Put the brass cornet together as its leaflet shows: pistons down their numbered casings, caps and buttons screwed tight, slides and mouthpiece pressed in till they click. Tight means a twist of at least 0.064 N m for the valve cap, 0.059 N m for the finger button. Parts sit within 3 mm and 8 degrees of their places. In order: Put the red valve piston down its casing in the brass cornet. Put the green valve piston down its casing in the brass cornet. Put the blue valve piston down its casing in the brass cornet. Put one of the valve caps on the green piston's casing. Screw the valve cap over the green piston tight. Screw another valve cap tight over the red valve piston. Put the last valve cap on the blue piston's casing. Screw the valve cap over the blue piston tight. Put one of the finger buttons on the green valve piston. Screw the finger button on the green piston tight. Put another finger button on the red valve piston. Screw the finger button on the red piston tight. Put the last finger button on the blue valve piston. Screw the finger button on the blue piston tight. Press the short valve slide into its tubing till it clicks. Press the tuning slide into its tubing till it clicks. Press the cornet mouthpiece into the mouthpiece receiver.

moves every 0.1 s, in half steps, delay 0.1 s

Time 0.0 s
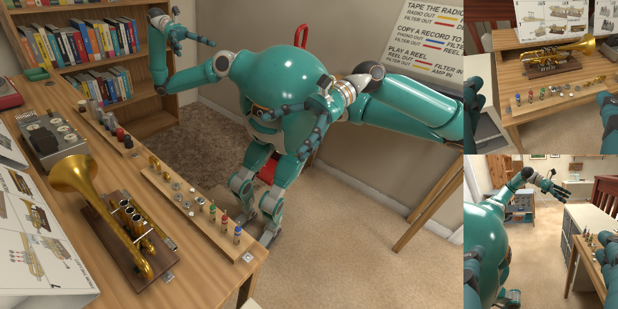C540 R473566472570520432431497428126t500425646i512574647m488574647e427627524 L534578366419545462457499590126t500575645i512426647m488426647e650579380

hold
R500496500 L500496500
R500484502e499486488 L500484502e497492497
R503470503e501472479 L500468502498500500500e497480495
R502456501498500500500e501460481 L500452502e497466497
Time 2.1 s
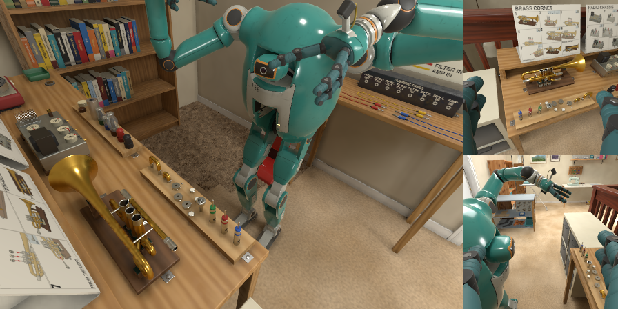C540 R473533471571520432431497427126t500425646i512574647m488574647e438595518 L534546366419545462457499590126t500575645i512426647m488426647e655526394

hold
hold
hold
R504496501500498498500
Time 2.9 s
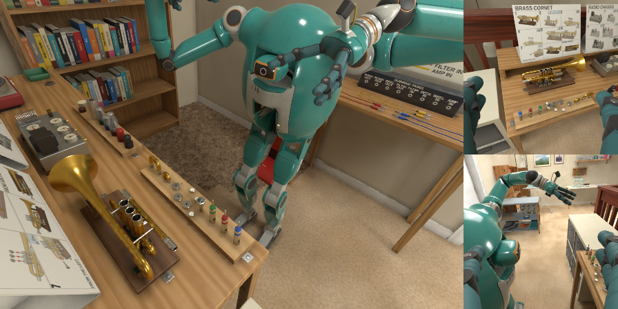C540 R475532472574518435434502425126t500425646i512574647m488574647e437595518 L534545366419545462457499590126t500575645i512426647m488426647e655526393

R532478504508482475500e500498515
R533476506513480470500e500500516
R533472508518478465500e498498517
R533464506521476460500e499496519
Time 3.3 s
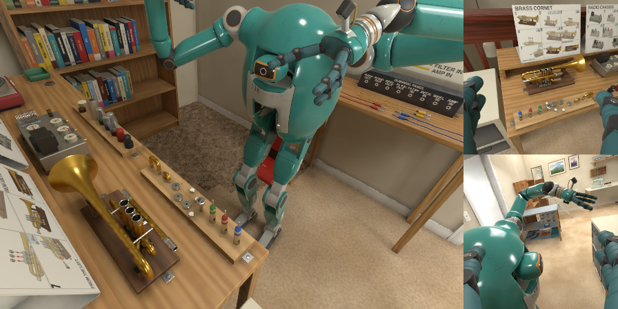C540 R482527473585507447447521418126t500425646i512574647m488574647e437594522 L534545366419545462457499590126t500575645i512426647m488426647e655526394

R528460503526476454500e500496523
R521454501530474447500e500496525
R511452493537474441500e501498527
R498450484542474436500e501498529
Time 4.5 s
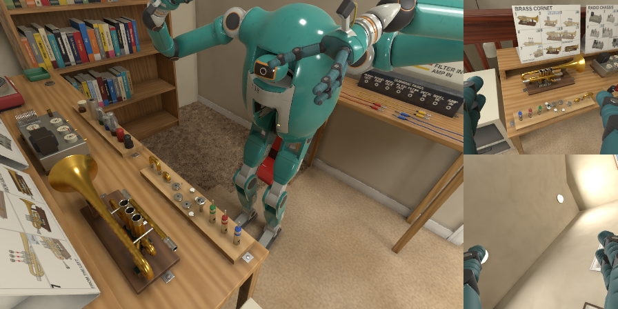C540 R465511443547435441580560497126t500425646i512574647m488574647e437590540 L534545366419545462457499590126t500575645i512426647m488426647e655526394

R414676390596498406500e503484538
R425698414595502404500
R432682445590506405500
R438632474576508411500e487446522
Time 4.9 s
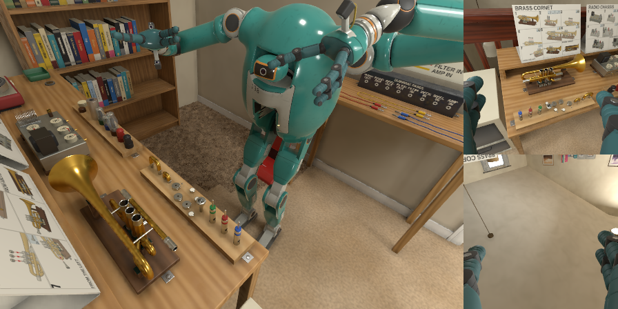C540 R447550421513471405597486517126t500425646i512574647m488574647e438587547 L534545366419545462457499590126t500575645i512426647m488426647e655527393

R441594496565512414500
R449576511559516415500
R458568521556520418500
R469562533552522421500e491430513
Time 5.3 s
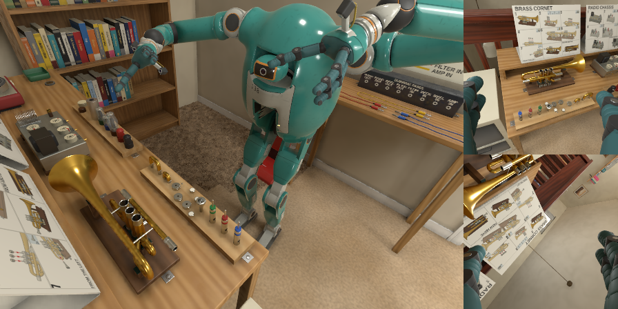C540 R435572420499516401568428488126t500425646i512574647m488574647e435576551 L534545366419545462457499590126t500575645i512426647m488426647e655527393

R480556542551524423500e495432512
R488548550550526428500e498438509
R498540556549528432500e501444510 Le500502500
R507532560545528435500e502446510
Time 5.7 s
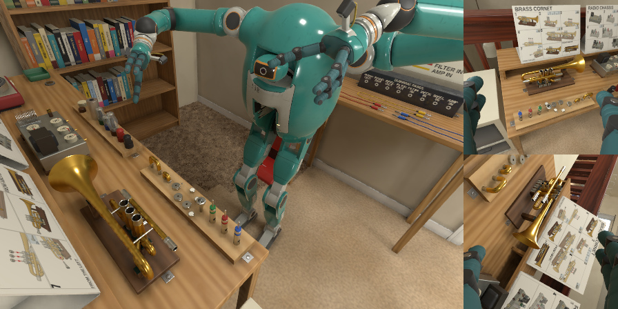C540 R431585430502552415516415449126t500425646i512574647m488574647e434562554 L534545366419545462457499590126t500575645i512426647m488426647e655526394

R514520563543528440500e505448511
R520506561540528445500e507452511
R523504560538526447500e507460511
R525494558536524454500e508460508 Le500498502
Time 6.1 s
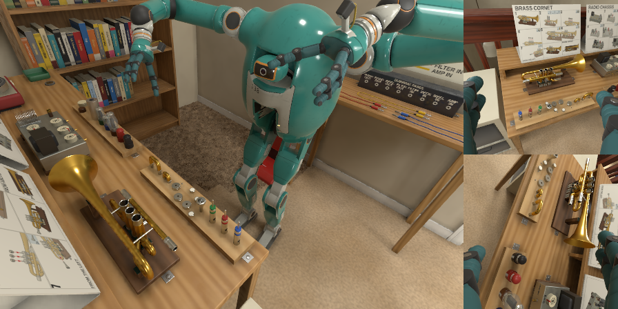C540 R435589443514573433469439427126t500425646i512574647m488574647e435551556 L534545366419545462457499590126t500575645i512426647m488426647e655527393

R528492553534522456500e508464506
R526480547530520462500
R527486543526518465500
R524482537524516471500
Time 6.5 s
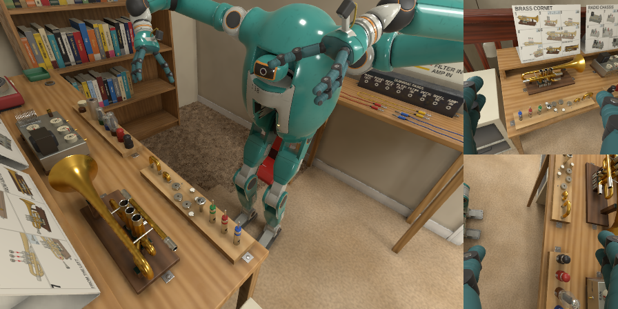C540 R441587455528581449443472423126t500425646i512574647m488574647e437543558 L534545366419545462457499590126t500575645i512426647m488426647e655527393

R521482534521514476500
R519482528515510480500
R516486521512508483500
R512490516511506487500
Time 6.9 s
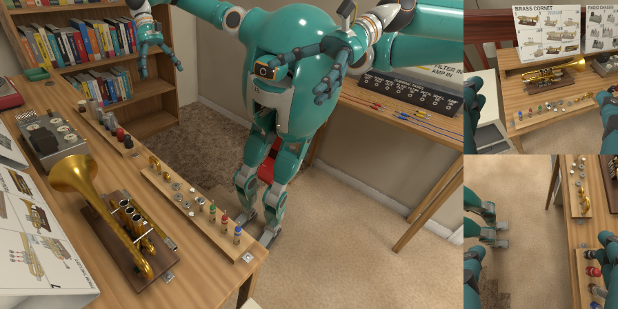C540 R445583462538582457432493427126t500425646i512574647m488574647e439537560 L534545366419545462457499590126t500575645i512426647m488426647e655527393

R506492509506504492500
R503496505
hold
R500500500
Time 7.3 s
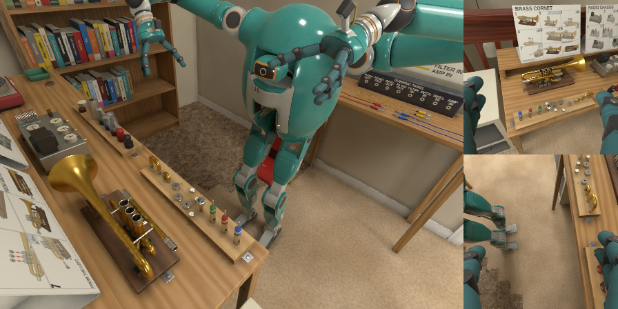C540 R447582464541582460430500428126t500425646i512574647m488574647e440536560 L534545366419545462457499590126t500575645i512426647m488426647e655527393

hold
hold
B502501500
B510503498
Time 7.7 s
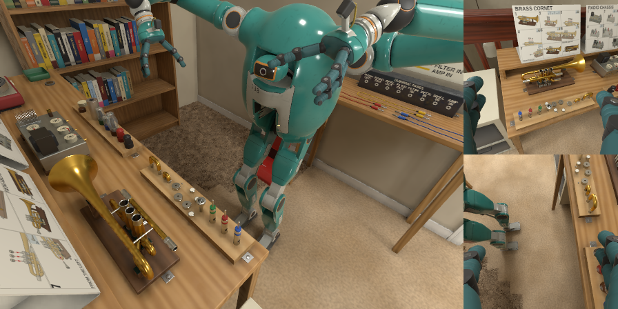C540 R447582464541582460430499428126t500425646i512574647m488574647e440536560 L534545366419545462457499590126t500575645i512426647m488426647e655527393

R500500498502500500500 B521506496
B533510494
B544514493
B552516492
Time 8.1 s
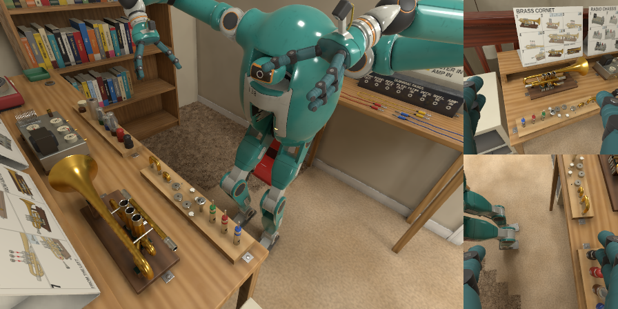C540 R442582456541582459429500429126t500425646i512574647m488574647e437537554 L528545357419545463458499591126t500575645i512426647m488426647e651527385

B557518491
B560519490
B562519489
B560518490
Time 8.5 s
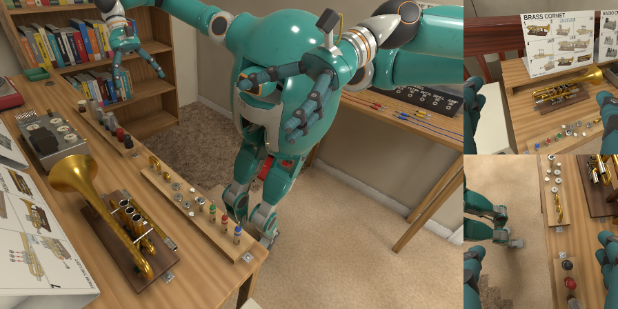C540 R432582434539582459427500431126t500425646i512574647m488574647e429537533 L514545333418545465460499592126t500575645i512426647m488426647e639527359

B556517491
B550515492
B542513493
B532510494
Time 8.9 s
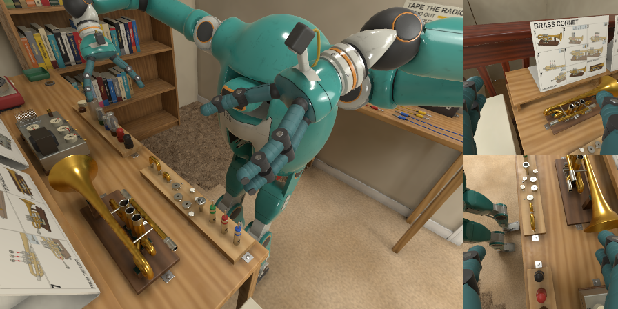C540 R420582414538582458426500433126t500425646i512574647m488574647e421537513 L500545311417545467463499593126t500575645i512426647m488426647e625527333

B520506496
B509502498
hold
hold
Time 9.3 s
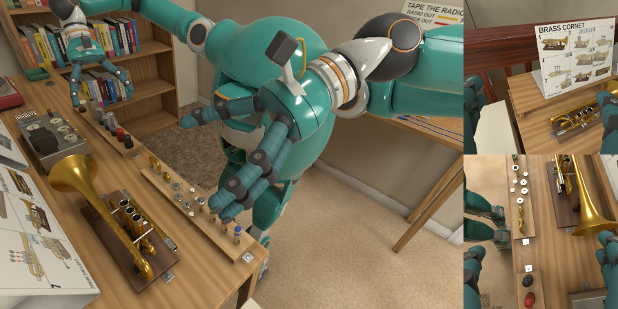C540 R417582409538582457425500434126t500425646i512574647m488574647e417537505 L496545304416545468464499593126t500575645i512426647m488426647e619527322

hold
hold
hold
hold
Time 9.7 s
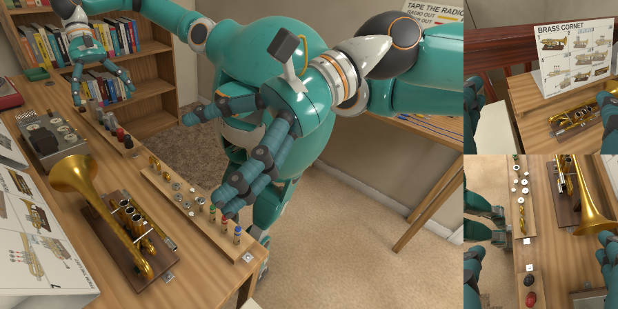C540 R417582409538582457425500434126t500425646i512574647m488574647e417537506 L496545305416545468464499593126t500575645i512426647m488426647e619527323

hold
hold
hold
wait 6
Le499504494
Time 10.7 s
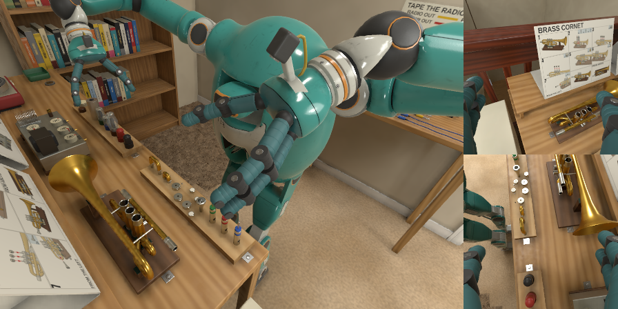C540 R417582409538582457425500434126t500425646i512574647m488574647e417537506 L496545305416545468464499593126t500575645i512426647m488426647e619527322

Le498510490
Rt500508500i500492500m500492500 L499504504500504498500t500492500i500509500m500509500e497522486
Rt500512500i500488500m500488500 L500512508496510493500t500488500i500512500m500512500
Rt500511500i500489500m500489500 L503522512493516487500t500489500i500511500m500511500
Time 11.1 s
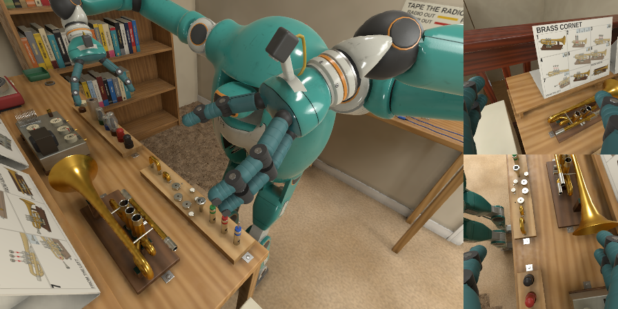C540 R417582409538582457425500434123t500429646i512569647m488570647e417537506 L496546306416546470466500594123t500571646i512431647m488431647e619529321

Rt500509499i500490499m500490499 L505522519490522486500t500491499i500511499m500511499
Rt500507500i500489500m500489500 L505530521491526482500t500493500i500511500m500511500e496526484
Rt500506500i500489500m500489500 L505534521489528480500t500494500i500511500m500511500e486534479
Rt500506500i500488500m500488500 L504532524489530480500t500494500i500512500m500512500e484534477
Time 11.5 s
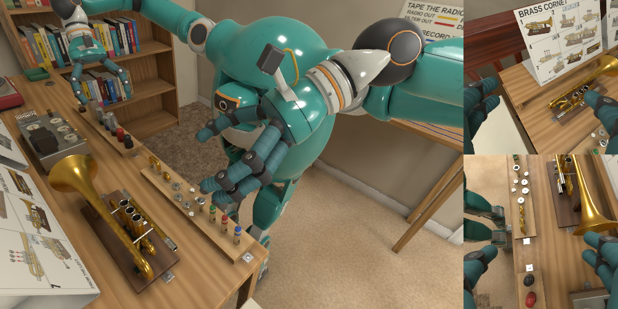C540 R417582409538582457425500434097t500441646i512555647m488555647e417537506 L497552310418554480482510598097t500559646i512445647m488445647e618534319

Rt500507500i500489500m500489500 L504536524489530480500t500493500i500512500m500512500
Rt500507500i500489500m500489500 L504532524489530480500t500493500i500512500m500512500
Rt500508500i500488500m500488500 L504532524488530478500t500492500i500512500m500512500
Rt500508500i500488500m500488500 L504534524488530478500t500491500i500512500m500512500
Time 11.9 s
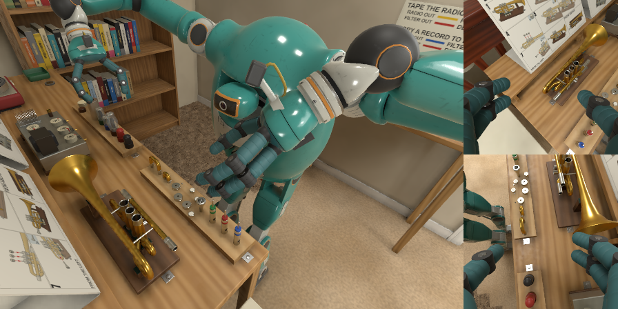C540 R417582409538582457425500434077t500449646i512543647m488543647e417536506 L498559315424565492506519598076t500552646i512458647m488458647e615540314

Rt500509500i500488500m500488500 L504534524489530480500t500491500i500512500m500512500
Rt500509500i500488500m500488500 L504534524489528480500t500491500i500512500m500512500
Rt500509500i500489500m500489500 L504534524489528480500t500491500i500512500m500512500
Rt500511500i500494500m500494500 L504534524488530478500t500488500i500511500m500511500
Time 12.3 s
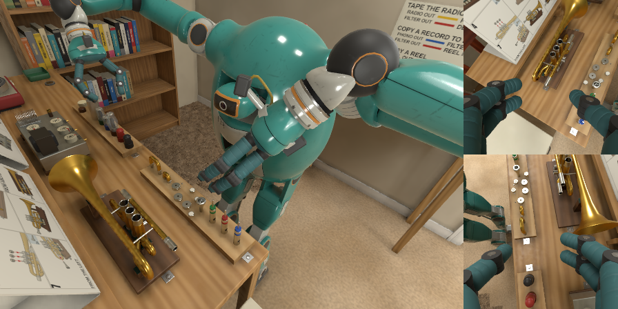C540 R417582409538582457425500434053t500459646i512529647m488529647e417536506 L499567320435576502531525592052t500541646i512472647m488472647e608546309

Rt500512500i500496500m500496500 L503534522488530478500t500488500i500505500m500505500
Rt500512500 L501534522489528480500t500488500i500505500m500505500
Rt500504499i500495499m500495499 L502534524489528480500t500487500
Rt500512496i500489497m500489497 L504534526489530480500t500496499i500505499m500505499
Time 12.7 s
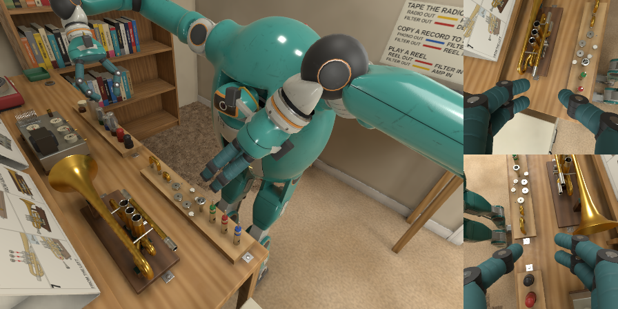C540 R417582409538582457425500434034t500472646i512524647m488524647e417536506 L500575326448585508553525581030t500528646i512480647m488480647e600550304

Rt500504499i500498499m500498499 L504534524489530480500t500487495i500512496m500512496
Rt500511497i500494498m500494498 L504534524488528478500t500497499i500501499m500501499
Rt500498502i500506502m500506502 L502534526488528478500t500489497i500505498m500505498
L502534526489528480500t500502502i500494502m500494502e450502490
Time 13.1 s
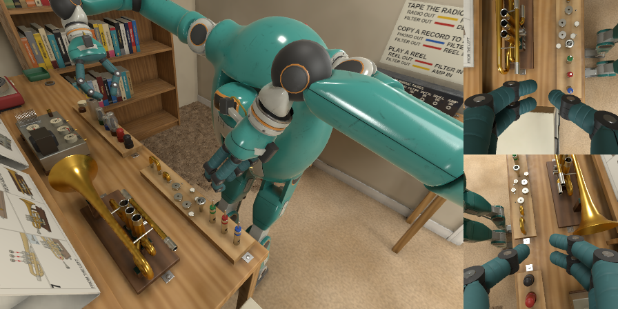C540 R417582409538582457425500434020t500480643i512517645m488517645e417536506 L501582331464593510573522565013t500518643i512487645m488487645e589553300

L502532524489530480500t500502502e451498494
L503530522489530480500e447502495
Ri500501500m500501500 L501528518489528480500
L500528515489528480500
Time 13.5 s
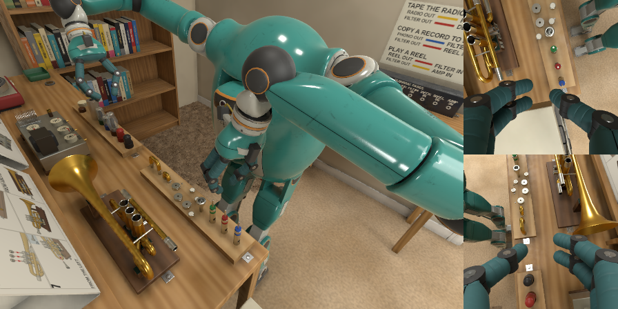C540 R417582409538582457425500434029t500476646i512523647m488523647e417537506 L502590336481598508588514545019t500519645i512483646m488483646e578554299

L499520513489528480500
L502526516489528480500e449502501
L502538518490524484500e459496500
L503556520493516489500e471506501
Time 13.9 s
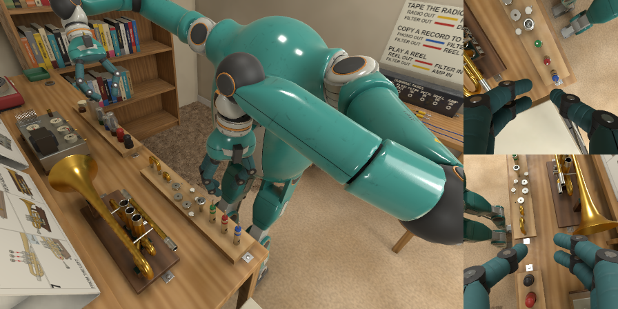C540 R417582409538582457425500434030t500476646i512523647m488523647e417537506 L502597340498600501597502523020t500519645i512482646m488482646e564555298

L505576519e486530503
L504578517500502498500
L504568509
L501544504
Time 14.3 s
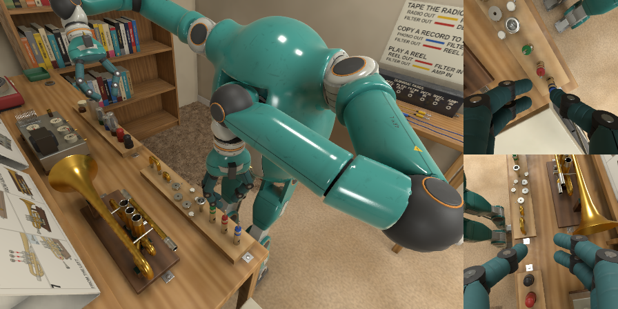C540 R417582409538582457425500434030t500476646i512523647m488523647e417537506 L503612343501600500598499520020t500519645i512482646m488482646e562563299

L500518502
hold
L500500500
hold
L500510500500500502500
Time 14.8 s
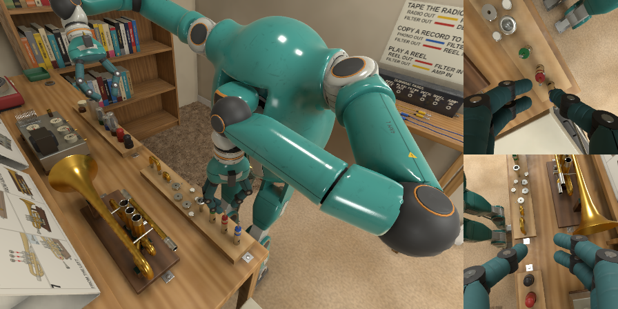C540 R417582409538582457425500434030t500476646i512523647m488523647e417537506 L503615343501600500598500520020t500519645i512482646m488482646e562564299

L501528504499500504500
L503542505
L503546503
L500542502
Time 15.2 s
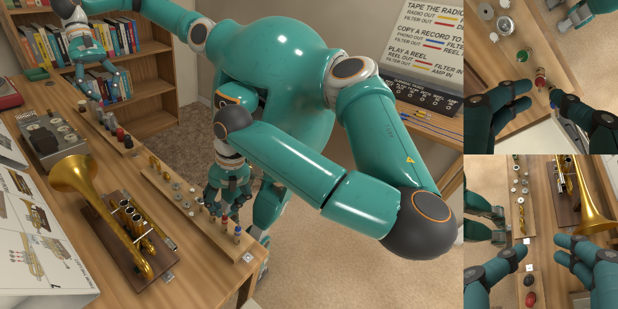C540 R417582409538582457425500434030t500476646i512523647m488523647e417537506 L504620343499600499598501520020t500519645i512482646m488482646e564567299

L498530500
L500518500
L500508500
hold
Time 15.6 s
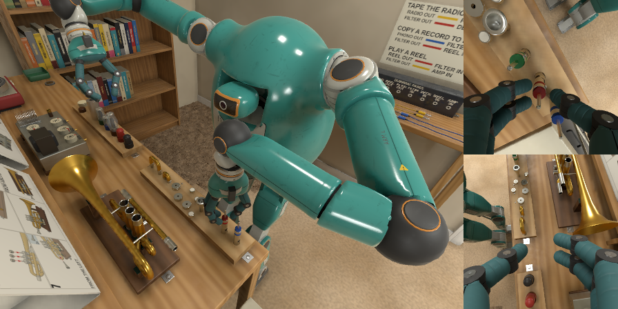C540 R417582409538582457425500434030t500476646i512523647m488523647e417537506 L504627344499600499598501520020t500519645i512482646m488482646e564571300

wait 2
Lt500495500i500505500m500505500
hold
Lt500495500
Lt500495500i500505500m500505500
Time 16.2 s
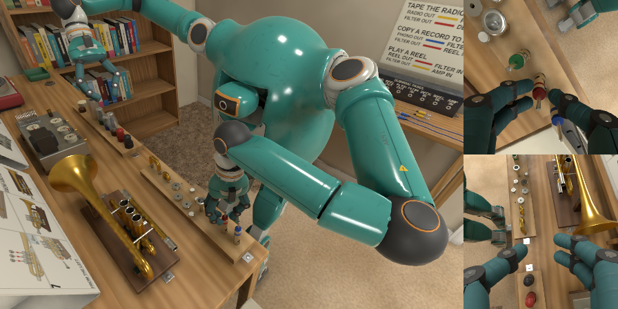C540 R417582409538582457425500434030t500476646i512523647m488523647e417537506 L504627344499600499598501520014t500516646i512485647m488485647e564572300

Lt500495500i500505500m500505500
Lt500495500i500505500m500505500
Lt500499500i500501500m500501500
Lt500495497i500503498m500503498
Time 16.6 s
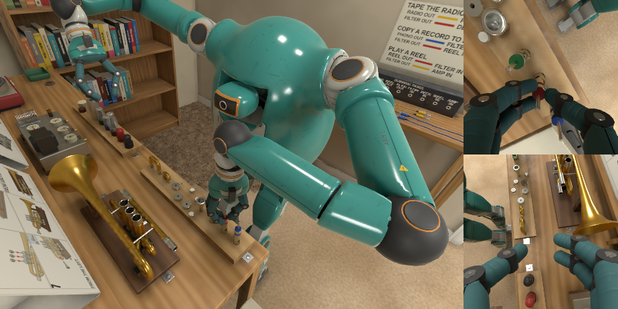C540 R417582409538582457425500434030t500476646i512523647m488523647e417537506 L504627344499600499598501520006t500513646i512489647m488489647e564572300

Lt500491496i500506497m500505497
Lt500489495i500508497m500507497
L500488502i500508497
L500468502500502500500
